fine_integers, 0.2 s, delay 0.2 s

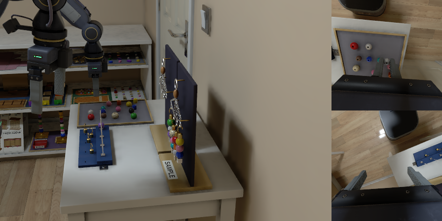R 376 -311 268, -11 2 -99, 30 95 -2, 110. L 474 283 64, 0 0 -100, 0 100 0, 17. Base. Camera 486 -1196 594, 15 91 -38, 99 -16 0
37639,-31064,26837,-4662,-29900,35,11000,47428,28287,6421,-23,-31409,20,1696,0,0,0

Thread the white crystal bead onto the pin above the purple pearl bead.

37671,-31124,26810,-4661,-29899,27,11000,47905,18538,9394,-28,-31389,13,1170,18,3,-5
